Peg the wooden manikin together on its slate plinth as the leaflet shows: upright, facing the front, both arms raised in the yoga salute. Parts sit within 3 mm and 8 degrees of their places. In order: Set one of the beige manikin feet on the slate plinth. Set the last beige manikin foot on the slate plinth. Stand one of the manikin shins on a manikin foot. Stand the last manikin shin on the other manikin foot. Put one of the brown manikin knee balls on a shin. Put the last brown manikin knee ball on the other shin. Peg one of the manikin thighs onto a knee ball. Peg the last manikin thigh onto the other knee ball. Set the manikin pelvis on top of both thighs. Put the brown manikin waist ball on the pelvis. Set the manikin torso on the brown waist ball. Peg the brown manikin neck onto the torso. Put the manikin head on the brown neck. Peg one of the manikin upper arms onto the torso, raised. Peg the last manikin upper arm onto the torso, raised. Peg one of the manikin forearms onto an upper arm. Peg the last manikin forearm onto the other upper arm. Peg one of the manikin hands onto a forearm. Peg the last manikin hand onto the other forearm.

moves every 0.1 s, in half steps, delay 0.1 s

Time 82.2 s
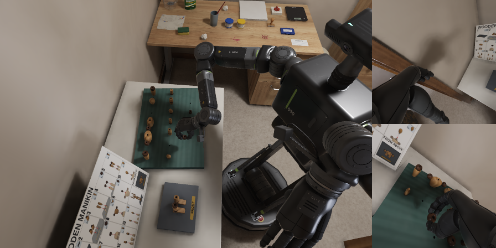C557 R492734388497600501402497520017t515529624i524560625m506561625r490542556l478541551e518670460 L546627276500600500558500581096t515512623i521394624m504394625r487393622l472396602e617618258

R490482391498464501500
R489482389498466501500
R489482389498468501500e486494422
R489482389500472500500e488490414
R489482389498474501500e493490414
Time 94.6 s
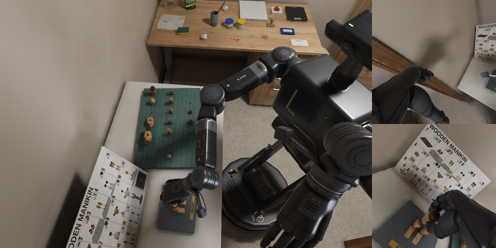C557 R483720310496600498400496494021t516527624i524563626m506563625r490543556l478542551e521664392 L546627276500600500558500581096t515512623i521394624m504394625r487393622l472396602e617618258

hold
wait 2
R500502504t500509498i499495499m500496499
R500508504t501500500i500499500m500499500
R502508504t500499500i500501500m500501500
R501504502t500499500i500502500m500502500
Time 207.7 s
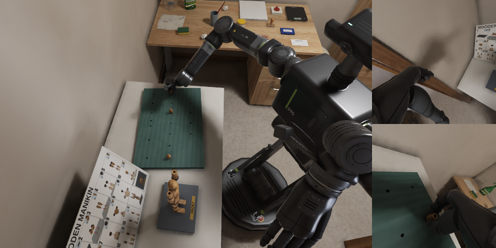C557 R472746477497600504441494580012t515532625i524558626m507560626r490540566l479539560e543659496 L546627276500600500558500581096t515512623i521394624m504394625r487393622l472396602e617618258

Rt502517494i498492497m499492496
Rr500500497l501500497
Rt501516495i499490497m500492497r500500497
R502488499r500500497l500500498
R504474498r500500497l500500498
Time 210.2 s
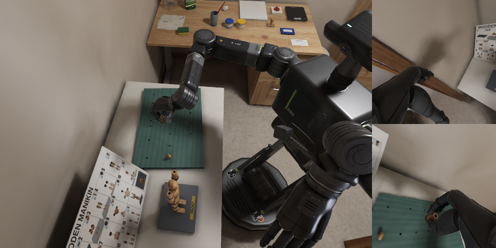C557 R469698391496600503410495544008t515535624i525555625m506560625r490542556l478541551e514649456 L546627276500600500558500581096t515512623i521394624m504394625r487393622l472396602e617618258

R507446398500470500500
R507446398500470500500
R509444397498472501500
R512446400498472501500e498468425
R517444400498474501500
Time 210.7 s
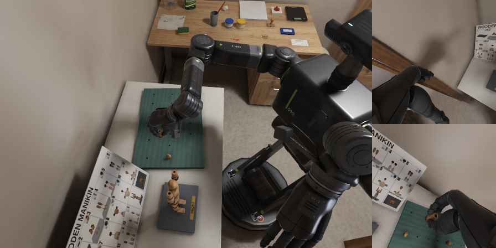C557 R470685365495600501402495520008t515535624i525555625m506560625r490542556l478541551e511643438 L546627276500600500558500582096t515512623i521394624m504394625r487393622l472396602e617618258

R522444402499474503500
R531446402498476501500
R540448406500478500500
R548452413500482500500e518472428
R553460422498484501500e520472436
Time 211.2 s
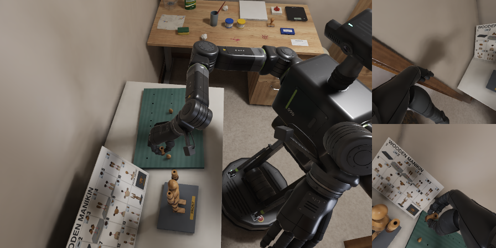C557 R476671339495600500400495498008t515535624i525555625m506560625r490542556l478541551e513636418 L546627276500600500558500581096t515512623i521394624m504394625r487393622l472396602e617618258

R547474438498488501500
R536494460
R519502479
R506504495498498501500
hold
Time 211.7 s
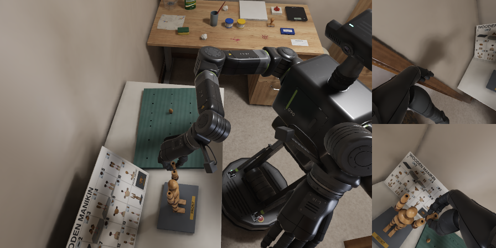C557 R486667324495600500401495489008t515535624i525555625m506560625r490542556l478541551e516632407 L546627276500600500558500581096t515512623i521394624m504394625r487393622l472396602e617618258

hold
hold
hold
hold
R503498505
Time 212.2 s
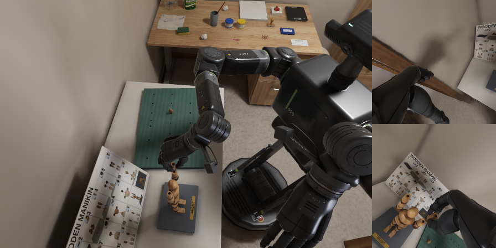C557 R486667324494600499401494488008t515535624i525555625m506560625r490542556l478541551e516633407 L546627276500600500558500581096t515512623i521394624m504394625r487393622l472396602e617618258

R502498508
hold
hold
hold
R503506501502500499500
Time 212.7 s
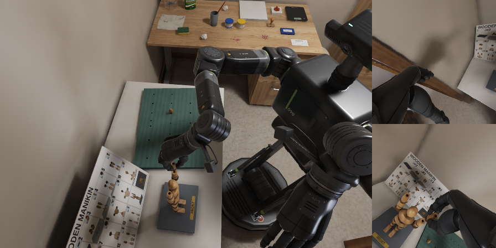C557 R486667325494600499401494488008t515535624i525555625m506560625r490542556l478541551e516633407 L546627276500600500558500581096t515512623i521394624m504394625r487393622l472396602e617618258

R502514499
R500516500503500501500
R499512503i497493497m500490495r500501499l500501500
R500512504
R500512504
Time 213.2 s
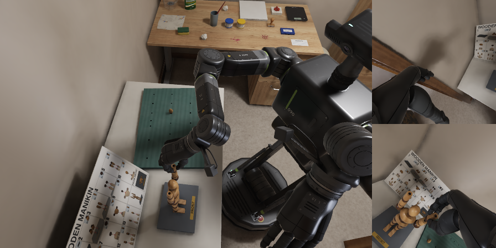C557 R486670324494600501401494488008t515534624i524556625m506560625r490542556l478542551e516634406 L546627276500600500558500581096t515512623i521394624m504394625r487393622l472396602e617618258

R502508504
hold
R502498504
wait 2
R502502504t501513496i499494498m500492497
R502508504t500505499i500498500m500497499
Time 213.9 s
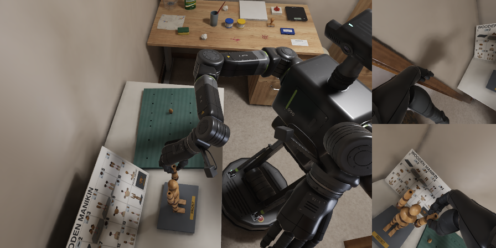C557 R486672325494600501401494488008t515534624i523556625m506559625r490543556l478542551e516635407 L546627276500600500558500581096t515512623i521394624m504394625r487393622l472396602e617618258

R502508504t500499500i500501500m500501500
R501504502t500499500m500501500
Rt500499500i499502500m500502500
R502494504t500498500i500503500m500502500
R502474504t500495500i500507500m500505500r500500501l500500501
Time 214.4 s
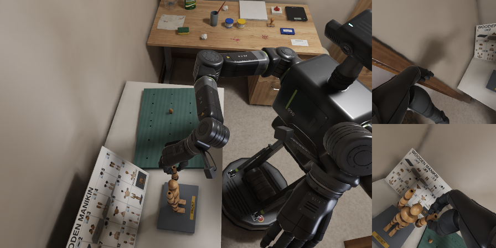C557 R486674324494600501401494488013t515532625i523558625m506562626r490543556l478542551e515636407 L546627276500600500558500581096t515512623i521394624m504394625r487393622l472396602e617618258

R500454504500498500500t500490500i500513500m500510500r500499504l500498503
R489436505500492500500t500487500i500515500m500513500r500497505l501497504
R474430511500484500500t500491500i500511500m500509500r500498506l500499503e504468513
R447452520500476500500r500499503l500500502e496482524
R428488525500472500500r500500502l500500502e489506532
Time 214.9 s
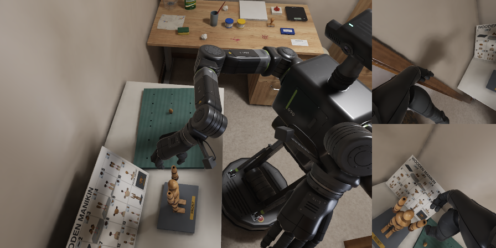C557 R482661325494600501402494481042t515519625i523575625m506576626r490540562l478540555e516631407 L546627276500600500558500581096t515512623i521394624m504394625r487393622l472396602e617618258

R420528533499468498500r500500502e481530543
R429548536497466499500l500500502
R445562541498464501500r500500502
R463568541498462501500r500500502l501500502
R479570542500462500500
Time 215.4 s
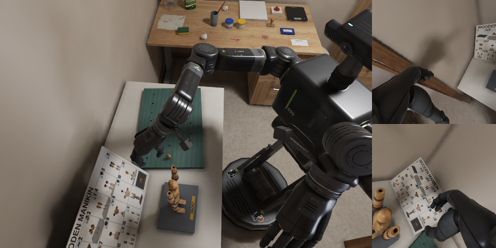C557 R465671333495600499412495453043t515518625i523576625m506576626r490540565l478540558e512638419 L546627276500600500558500581096t515512623i521394624m504394625r487393622l472396602e617618258

R488570542500464500500
R494570541500464500500l500499501
R496568540497464499500
R498568541497464499500e500542549
R501568542500464500500e504536547
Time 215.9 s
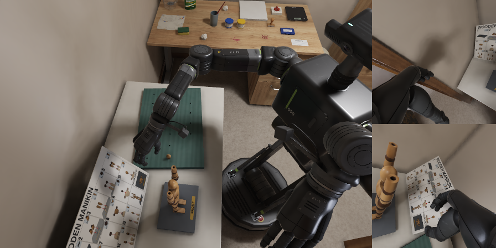C557 R462689343496600497431495427043t515518625i523576625m506576626r490540566l479539559e510651433 L546627276500600500558500581096t515512623i521394624m504394625r487393622l472396602e618618258

R508568543500462500500
R511568544499462498500
R514566545499464498500
R516568546500464500500
R522570547500462500500
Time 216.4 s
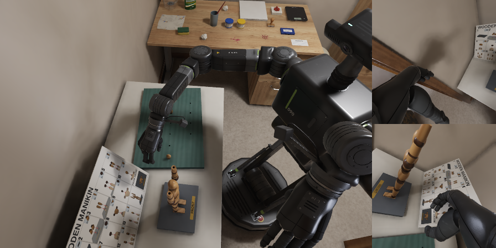C557 R464707354498600496458495409043t515518625i523576625m506576626r490540566l479539559e512661445 L546627276500600500558500581096t515512623i521394624m504394625r487393622l472396602e617618258

R526574552500462500500
R527578554500464500500
R530582555502466499500
R528578551502470499500e517534525
R524572544500474500500e514528520
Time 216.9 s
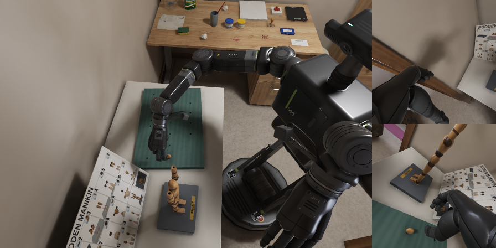C557 R470727367499600496489496401043t515518625i523576625m506576626r490540566l479539559e516672454 L546627276500600500558500581096t515512623i521394624m504394625r487393622l472396602e617618258

R515556530500482500500
R512540519500488500500
R506518508
R504504503
R502498499
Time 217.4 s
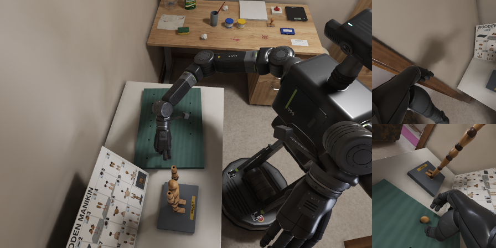C557 R473738372500600496501496400043t515518625i523576625m506576626r490540566l479539559e519677457 L546627276500600500558500581096t515512623i521394624m504394625r487393622l472396602e617618258

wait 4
R502498499
hold
R502498499
hold
hold
R502508499t500506500i500495500m500494500
R502518499t500512500i500489500m500488500
R502528499t500512500i500489500m500487500
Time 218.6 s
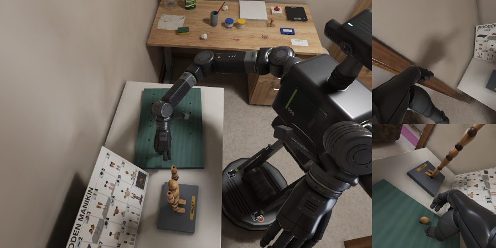C557 R473739372500600496500496400041t515519625i523574625m506575626r490540566l479539559e519678457 L546627276500600500558500581096t515512623i521394624m504394625r487393622l472396602e617618258

R500530500502502499500t500512500i500488500m500487500
R502532499t500502499i500499500m500498499
R502526499t501504499i500498500m500497499r500500498l500501498
R503518501498500501500t500503500i500496500m500497500r499500500l501500500
R501512502t500502500i500498500m500498500
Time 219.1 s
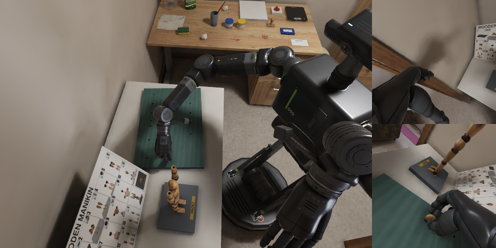C557 R473746372500600497500497400015t515532624i524563625m506561625r490540565l478539559e519682454 L546627276500600500558500581096t515512623i521394624m504394625r487393622l472396602e617618258

Rt500502499i500499499m500498499r500501499l500500499
Rt501505499i500498499m500497499r500500497l500500498
Rl500500497
Rr500500497l501501498
R503498501t500504499r500501498
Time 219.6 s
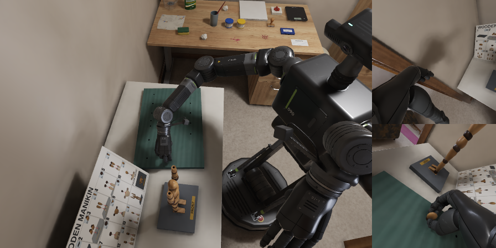C557 R473748372500600496500496400009t515534624i524560625m507558625r490540563l479539557e519683454 L546627276500600500558500581096t515512623i521394624m504394625r487393622l472396602e617618258

Rl500501499
Rr500501499
hold
hold
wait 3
R503482501
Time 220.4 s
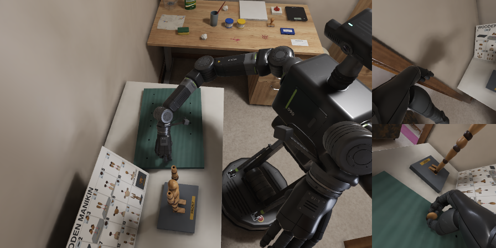C557 R473748372500600496500496400009t515535624i524559625m507558625r490541561l478540555e520683454 L546627276500600500558500581096t515512623i521394624m504394625r487393622l472396602e617618258

R502462499
R497434495
R494418487e487462500
R482402473500502500500e480456483
R474398462e475454463
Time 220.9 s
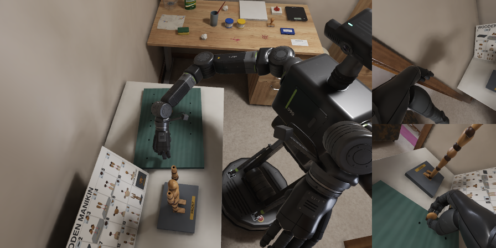C557 R472735370500600496500496400009t515535624i524559625m507558625r490541561l478540555e518678455 L546627276500600500558500581096t515512623i521394624m504394625r487393622l472396602e617618258

R469398448500504500500e474456448
R470402441500504500500e476456438
R477404436500504500500e478454433
R485402434500504500500
R494404434500506500500
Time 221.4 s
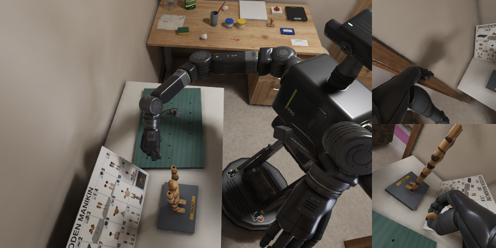C557 R464710356500600496496496400009t515535624i524559625m507558625r490541561l478540555e512666443 L546627276500600500558500582096t515512623i521394624m504394625r487393622l472396602e617618258

R499404431
R504406428500504500500
R509406428501506502500
R513408428
R517410427498504501500
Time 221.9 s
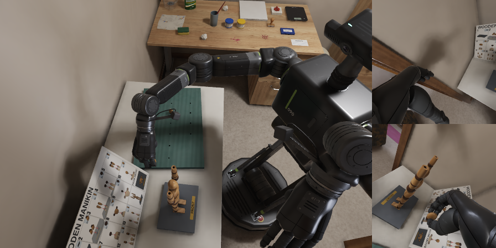C557 R464687338500600496492496400009t515535624i524559625m507558625r490541561l478540555e510654426 L546627276500600500558500581096t515512623i521394624m504394625r487393622l472396602e617618258

R523414426500504500500e518444419
R531416424e525438420
R544422422
R553432422498502501500
R555446427
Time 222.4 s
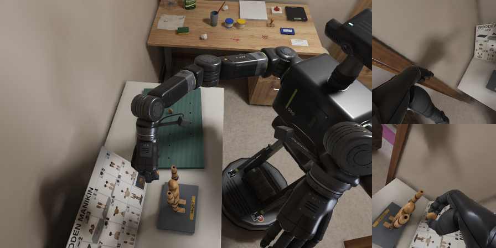C557 R472666318500600497490497401009t515535624i524559625m507558625r490541561l478540555e515640406 L546627276500600500558500581096t515512623i521394624m504394625r487393622l472396602e618617258

R554456435
R543476452
R529492470
R514500488
R506500499
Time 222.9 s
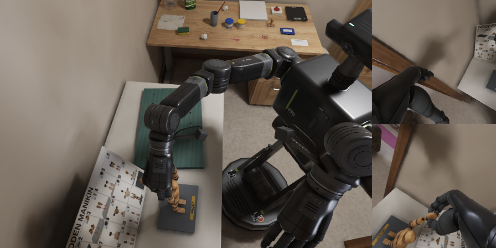C557 R482659304500600496489496401009t515535624i524559625m507558625r490541561l478540555e521634394 L546627276500600500558500581096t515512623i521394624m504394625r487393622l472396602e617617258

hold
hold
hold
hold
hold
R501498506
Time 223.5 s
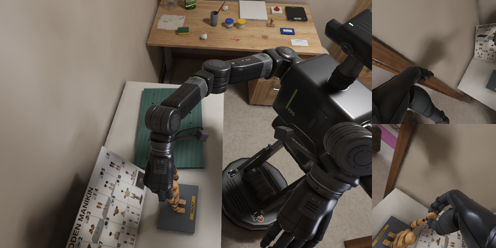C557 R483660304500600496489496401009t515535624i524559625m507558625r490541561l478540555e521635393 L546627276500600500558500581096t515512623i521394624m504394625r487393622l472396602e617617258

R502498508
hold
hold
hold
R501506502499498498500
R499512503
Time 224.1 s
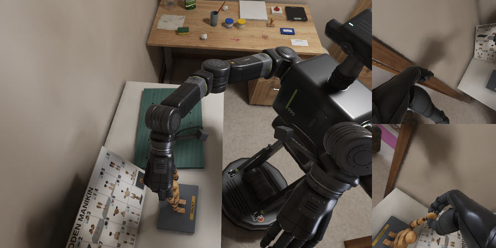C557 R483660304500600496489496401009t515535624i524559625m507558625r490541561l478540555e521635394 L546627276500600500558500581096t515512623i521394624m504394625r487393622l472396602e617617258

R499514503499498498500
R499510503
R502510504
R502510504
R502506504
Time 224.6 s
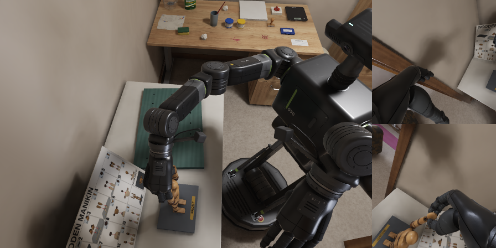C557 R482663304501600496490496401009t515535624i524559625m507558625r490541561l478540555e520637394 L546627276500600500558500581096t515512623i521394624m504394625r487393622l472396602e617617258

hold
hold
R502504504t500503499m500499500
R502508504t500501500i500499500
R500508504t500499500i500501500m500501500
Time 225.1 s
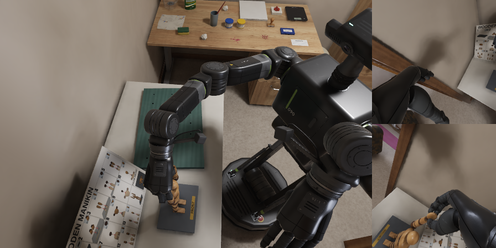C557 R482664304501600496490496401010t515535624i524559625m507558626r490541561l478540555e520638394 L546627276500600500558500581096t515512623i521394624m504394625r487393622l472396602e617617258

R502502504t500499500i500502500
Rt500498500i500503500m500502500
Rt500497500i500503500m500503500
Rt500494500i500505500m500507500r500500501l500500501
R503494505t500490500i500510500m500512500r500500502l500499502
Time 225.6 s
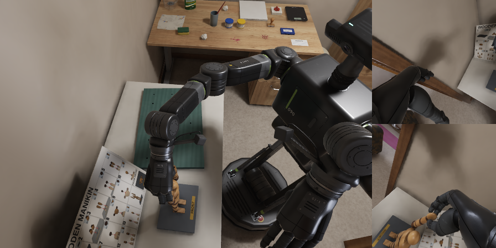C557 R482666304501600496490496401015t515532624i524562625m507561626r490541561l478540555e520639395 L546627276500600500558500581096t515512623i521394624m504394625r487393622l472396602e617617258

R503476505t500487500i500513500m500514500r500499503l501499503
R499454507i500509500r500499503l501499503
R491442522t500495500r500500502
R480446546r500500502
R466466575e480482546
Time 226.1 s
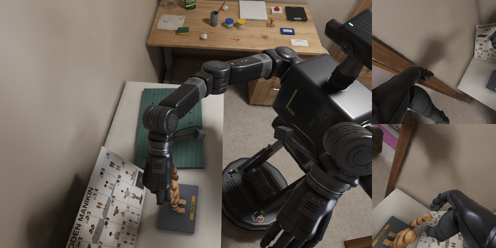C557 R482659305501600496490496401043t515518625i524576625m507576626r490540565l479539559e521635394 L546627276500600500558500581096t515512623i521394624m504394625r487393622l472396602e617617258

R454490595e472498568
R447510607e467512581
R449520608
R454526604500498500500
R455532603
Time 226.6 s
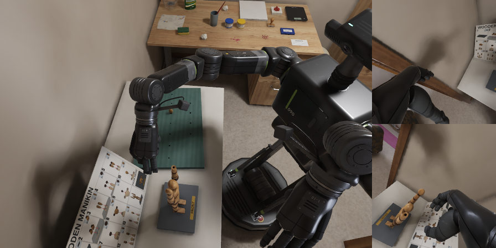C557 R470657327501600495490495401044t515517625i524576625m507577626r490540566l479539559e514635411 L546627276500600500558500581096t515512623i521394624m504394625r487393622l472396602e617617258

R462538602502496499500
R464544603502496499500
R466550602500496500500e493534571
R470554600500496500500e497532569
R475560598500496500500e500536567
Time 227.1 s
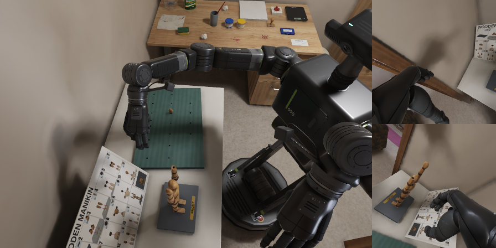C557 R460667353501600496493496400044t515517625i524576625m507577626r490540566l479539559e510644430 L546627276500600500558500581096t515512623i521394624m504394625r487393622l472396602e618618258

R479562596500494500500e503536563
R484566593
R490564592500496500500
R500566594501496502500
R506568596501496502500
